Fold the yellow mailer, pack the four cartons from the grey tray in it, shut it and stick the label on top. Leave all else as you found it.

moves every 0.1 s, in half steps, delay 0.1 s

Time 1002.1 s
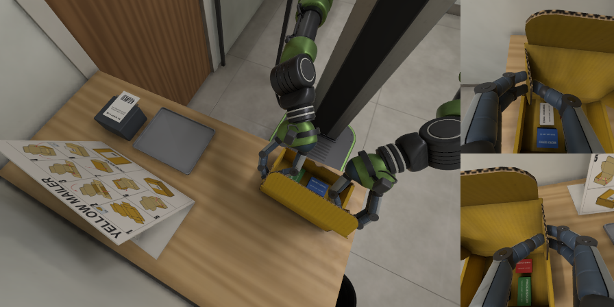C566 R521627291456560433417500555000t500504640i512519645m488520645e559579418 L555627268456560434417500556000t500496640i512477646m488480645e650579359

R525516532464500525500t500503498 L518514536464500525500i500509497m500507498
R525516532467500523500i500490497m500495499 L520516535466500521500t500494498i500511497m500509498
R525524536471500521500 L523522537468500520500
R528532541474500519500t500505498i500488497m500494499 L527532542471500518500
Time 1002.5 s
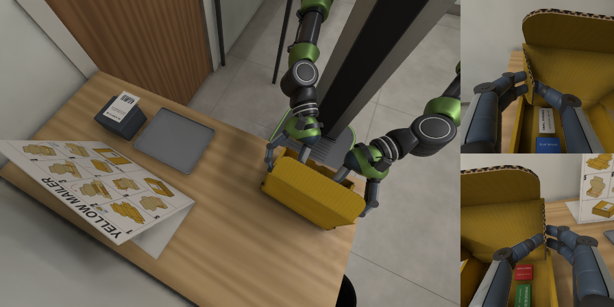C566 R525629296449537422417500555000t500503640i512520645m488520645e561579427 L558629273448537423417500555001t500497641i512476646m488480645e657579366

R527534542479500515500 L528534541476500515500i500513497
R516524530486500508500 L520524528m500510497
R507514515493500504500
Rt500507497 Lt500494496
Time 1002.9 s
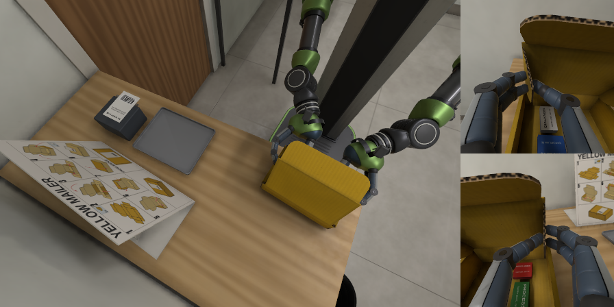C566 R529633302446521419417500555000t500503641i512519646m488519645e562579430 L563634280446521418417500555001t500496642i512477646m488480646e659579369

Lt500493496i500512497m500508498
hold
Rm500494498
R506506506500500500500i500488496 L503504508500502500500
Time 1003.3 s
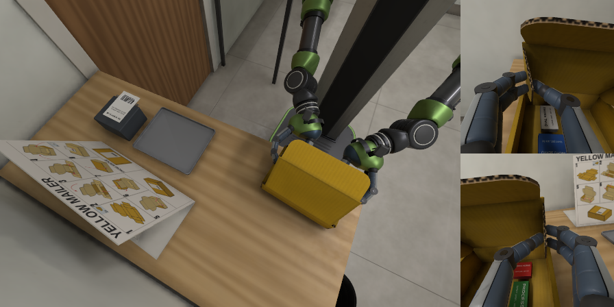C566 R529634302446520418417500555000t500504641i512519646m488519646e562579430 L563634280446520418417500555000t500496641i512477646m488480646e659579369

R517514515497502502500 L513512518497502502500i500511497
R525524525495502503500 L519522526493502504500
R527534528492500505500 L521532529490502506500
R522542528488500507500t500507495 L518540529488502507500t500492495i500512497m500509497
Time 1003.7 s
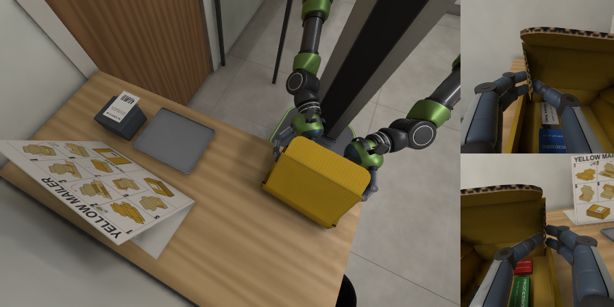C566 R532636305444517419417500556000t500503642i512520646m488519646e562579430 L565636282445517418417500556000t500496642i512477646m488481646e660578370

R519548526487500510500 L514544526487502510500
R513544520489500509500 L511542521488502507500m500508497
L507528512492500505500
R506514506m500495499 Lm500507498
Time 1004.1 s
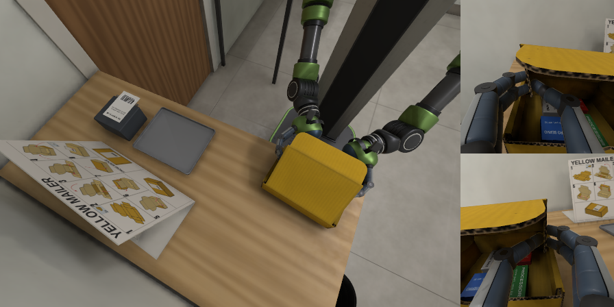C566 R534643309444508418417500556000t500503641i512520645m488519645e561579426 L568643286444508417417500556000t500496642i512477646m488482646e657579367

Ri500488497
R504502502500500500500
hold
R503502501t500508495
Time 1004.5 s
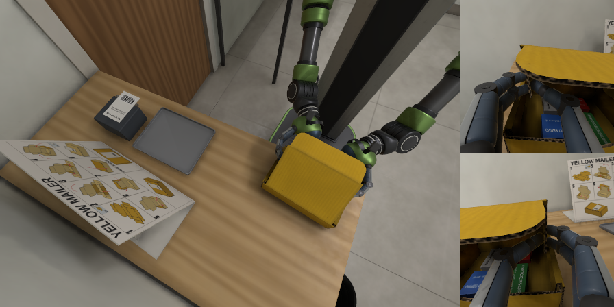C566 R535644309444507418418500557000t500503641i512520646m488519646e560579425 L568644286444506417417500556000t500496642i512477646m488482646e656579365

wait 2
Rt500505497i500492498m500497499
Rt500501500i500499500m500499500 Lt500491495i500511498
Rt500499500i500501500m500501500
Rt500497500i500502500m500503500
Rt500496500i500503500m500504500
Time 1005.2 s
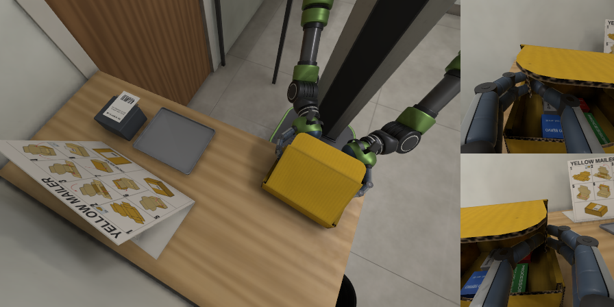C566 R535644309444506418418500557001t500503642i512522646m488520646e560579425 L568644286444506417417500556000t500496642i512477646m488482646e656579365

Rt500490501i500505500m500506500
Rt500477503i500511500m500512500
Rt500477504i500512500m500512500 Lt500491494
Rt500482503i500510500m500510500
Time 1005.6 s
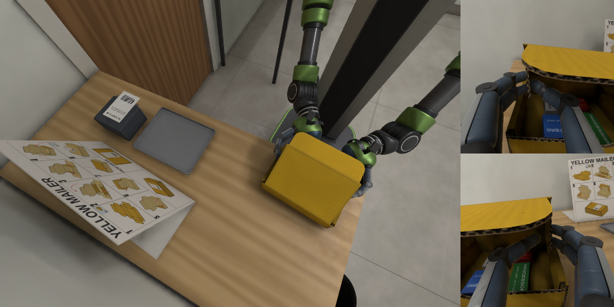C566 R535644309444507418417500556019t500493643i512529646m488528647e560579425 L568644286444506417417500556000t500496642i512478646m488481646e656579365

Rt500491501i500505500m500506499 Lt500490494m500509497
Rt500496500i500498500m500501499
Rt500498500i500493500m500496500
Ri500491500m500493500
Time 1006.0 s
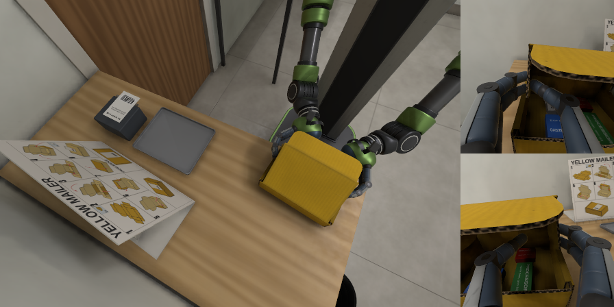C566 R535644309444507418417500556045t500475645i512537646m488538646e560579425 L568644286444507417417500556000t500495641i512480646m488480646e656579365

Ri500491500m500492501
Ri500491500m500492500
Ri500491499m500493500
Ri500492499m500494500
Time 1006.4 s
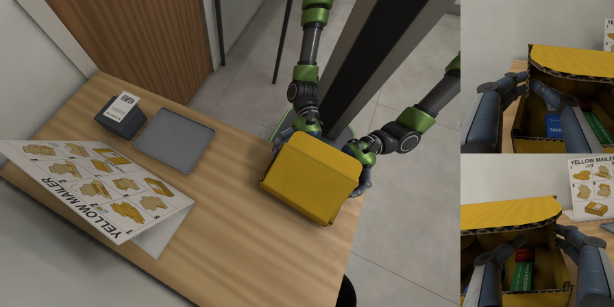C566 R535644309444507418417500556040t500474645i512531647m488531647e560579425 L568644286444507417417500556000t500495641i512480646m488480646e656579365

hold
Ri500493499
Ri500493499
R508498509501498502500m500499500
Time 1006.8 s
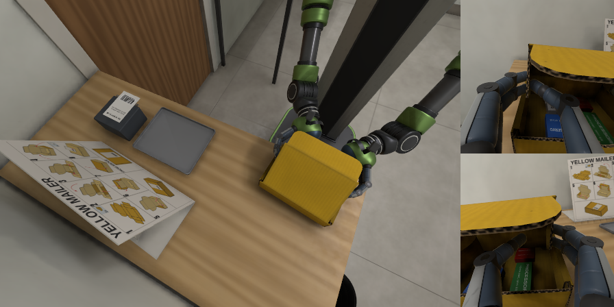C566 R535645309444507418417500556036t500474645i512529647m488527647e560579425 L568644286444507417417500556000t500495641i512480646m488480646e656579365

R524494535506494501500m500501500
R536490558513488501500m500502500 Lt500490493i500508498m500511497
R525486562518482503500m500501500
R504484556523480502500m500499500
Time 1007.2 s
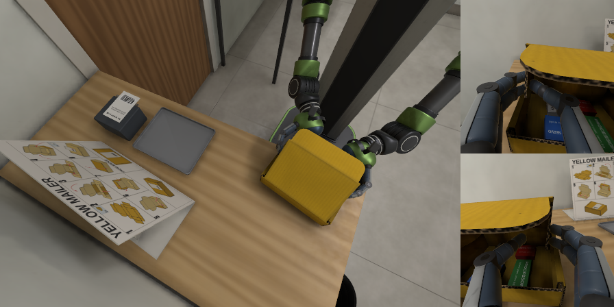C566 R538644314446510416416498554035t500474645i512527647m488527647e561578432 L568644286444507417417500556000t500495641i512479646m488480646e656579366

R488486548525478503500m500498500
R476486545528478504500i500497499
R467488545531476504500i500501500
R458490545534474505500
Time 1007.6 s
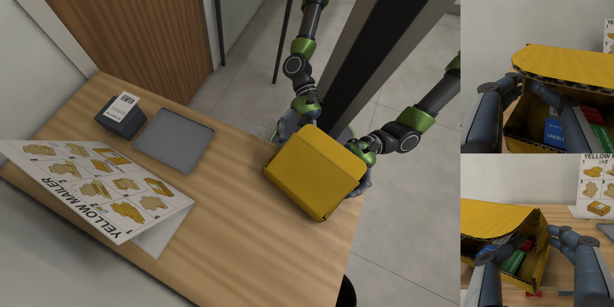C566 R538641323458521412409490541033t500474645i512522646m488526647e568576444 L568644287444507417417500556000t500494640i512480646m488480646e656579365

R464486544535468511500i500503501
R477474543536464520500
R499456536534462531500t500509498 Li500503499m500509497
R519438531529462543500t500516497 Lt500491496i500507497
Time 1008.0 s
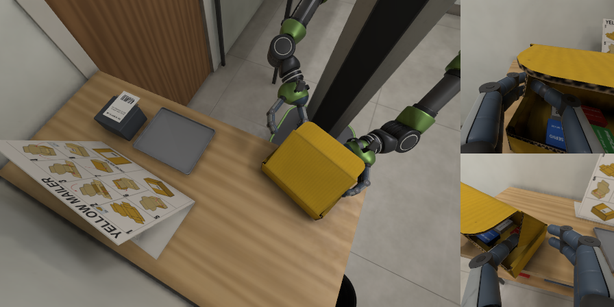C566 R532638329473537411405477520047t500461647i512525647m488525647e577575444 L567644287444506418418500557000t500498642i512483646m488483646e656579366

R533426522525464551500t500522496
R543422516521466556500t500524496 Lt500487494i500505498
R546432495519466557500t500504500 Lt500489495i500507497m500510496
R548450482520466554500t500497501
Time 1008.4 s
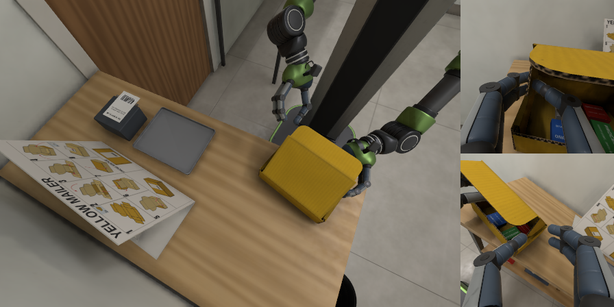C566 R537627334480545413414450494031t500477644i512525647m488525647e579572451 L568644287444507417417500556000t500499643i512484645m488483646e656579365

R541468460526468550500
R533484437535470544500
R527494415544474541500t500498500
R522500404549478538500
